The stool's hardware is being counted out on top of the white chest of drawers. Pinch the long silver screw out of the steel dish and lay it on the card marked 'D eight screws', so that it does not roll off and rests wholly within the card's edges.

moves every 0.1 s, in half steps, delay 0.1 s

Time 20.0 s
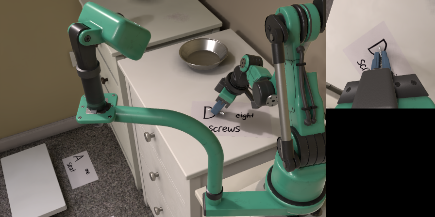C542 R523679438463590521549500587005

hold
hold
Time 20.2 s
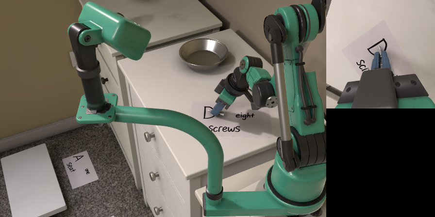C542 R523679438463590521549500587005

R500500500500500500515
hold
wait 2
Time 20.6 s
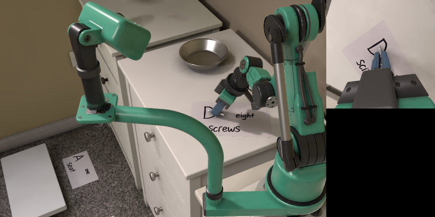C542 R523679438463590521549500587017

R500498500500500500510
R503488500
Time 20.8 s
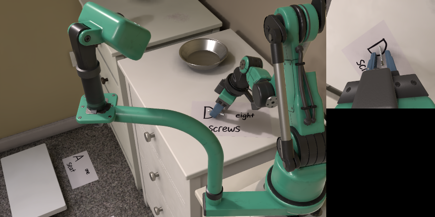C542 R523679438463590521549500587029

R504472499500500500525
R510450496
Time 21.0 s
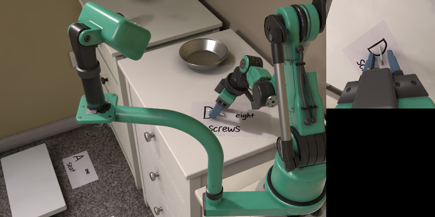C542 R523677438463590521549500587040

R514430491500500500525
R518420490
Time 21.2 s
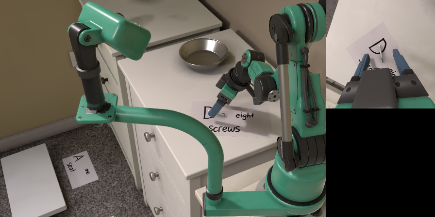C542 R525671437463590521549500587065

R518422490
R514438491
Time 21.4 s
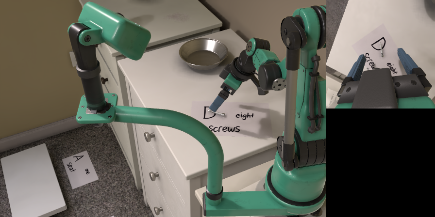C542 R527663436463590521549500587076

R508460494
R504482499
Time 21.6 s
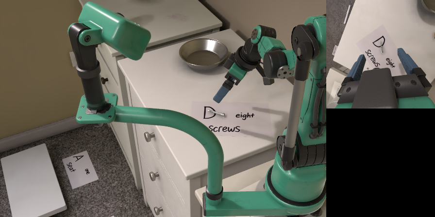C542 R528657435463590521549500587076

hold
hold
